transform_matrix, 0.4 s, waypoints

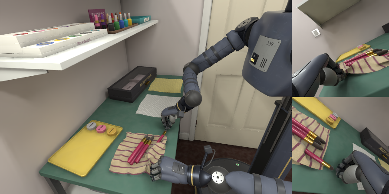R 477 -5 475, 3 -2 -100, 89 -46 3, 0, tips 14 42 124, 21 52 126, 4 50 125, -12 51 122, -28 53 109. L 538 250 487, 58 -31 -75, -77 11 -63, 0, tips 14 -41 125, 21 -46 124, 4 -48 126, -13 -47 122, -27 -49 109. Base. Camera 524 623 1021, 8 -86 -50, -100 -6 -6
right matrix: 0.460 0.887 0.028 0.477 0.888 -0.460 -0.016 -0.005 -0.001 0.032 -0.999 0.475; gripper: 0.000; thumb: 0.014 0.042 0.124; index: 0.021 0.052 0.126; middle: 0.004 0.050 0.125; ring: -0.012 0.051 0.122; little: -0.028 0.053 0.109
left matrix: -0.276 -0.765 0.581 0.538 -0.946 0.108 -0.307 0.250 0.172 -0.634 -0.754 0.487; gripper: 0.000; thumb: 0.014 -0.041 0.125; index: 0.021 -0.046 0.124; middle: 0.004 -0.048 0.126; ring: -0.013 -0.047 0.122; little: -0.027 -0.049 0.109
base: 0.000 0.000 0.000

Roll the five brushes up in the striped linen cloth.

right matrix: 0.455 0.890 0.028 0.481 0.890 -0.455 -0.016 0.006 -0.002 0.032 -0.999 0.495; thumb: 0.015 0.045 0.123; index: 0.021 0.048 0.125; middle: 0.004 0.050 0.124; ring: -0.012 0.051 0.121
left matrix: -0.284 -0.767 0.576 0.539 -0.944 0.117 -0.310 0.250 0.170 -0.631 -0.757 0.487; thumb: 0.018 -0.066 0.114; index: 0.019 -0.034 0.119; middle: 0.005 -0.040 0.122; little: -0.027 -0.050 0.109
